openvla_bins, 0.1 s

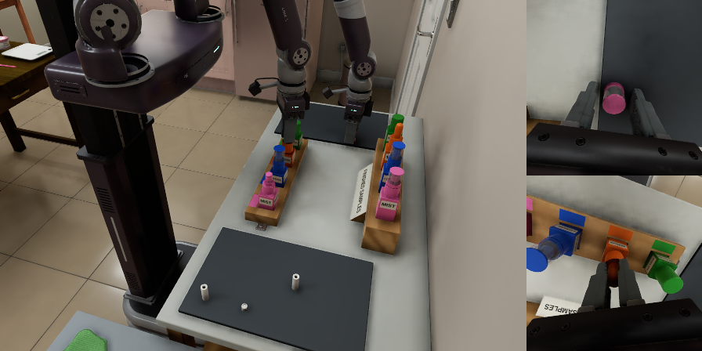R 65 -105 993, -1 79 62, -18 -61 77, 16. L 269 -125 1157, -1 78 63, 36 -58 73, 46. Base. Camera 646, 1 -78 -62

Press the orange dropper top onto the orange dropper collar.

128 128 128 128 128 128 23 128 128 128 128 128 128 126 128 128 128
